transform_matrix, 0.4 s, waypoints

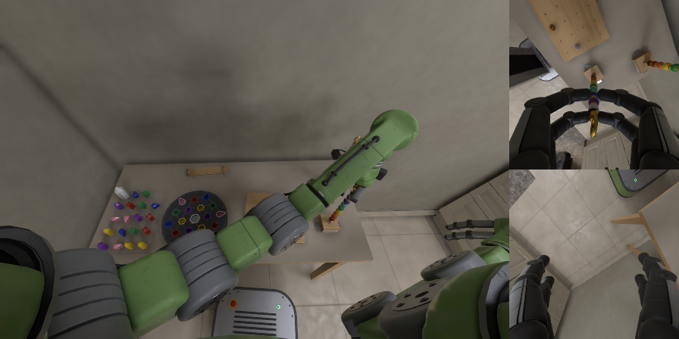R 300 -634 219, 0 0 -100, 51 86 0, 126, tips 18 -74 147, 18 74 147, -18 74 147, -18 -74 147. L 433 -267 275, 0 0 -100, 87 -50 0, 6, tips 18 11 131, 18 -11 130, -18 -13 131, -18 12 131. Base. Camera 106 0 818, 58 4 -81, 6 -100 0
right matrix: -0.858 0.513 -0.001 0.300 0.513 0.858 -0.001 -0.634 0.001 -0.001 -1.000 0.219; gripper: 0.126; thumb: 0.018 -0.074 0.147; index: 0.018 0.074 0.147; middle: -0.018 0.074 0.147; ring: -0.018 -0.074 0.147
left matrix: 0.499 0.867 0.001 0.433 0.867 -0.499 -0.002 -0.267 -0.001 0.002 -1.000 0.275; gripper: 0.006; thumb: 0.018 0.011 0.131; index: 0.018 -0.011 0.130; middle: -0.018 -0.013 0.131; ring: -0.018 0.012 0.131
base: 0.000 0.000 0.000

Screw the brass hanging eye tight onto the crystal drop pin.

right matrix: -0.858 0.513 -0.002 0.300 0.513 0.858 -0.001 -0.634 0.001 -0.001 -1.000 0.219
left matrix: 0.988 0.153 0.005 0.442 0.153 -0.988 0.000 -0.280 0.005 0.001 -1.000 0.276; gripper: 0.007; middle: -0.018 -0.004 0.127; ring: -0.018 0.005 0.127
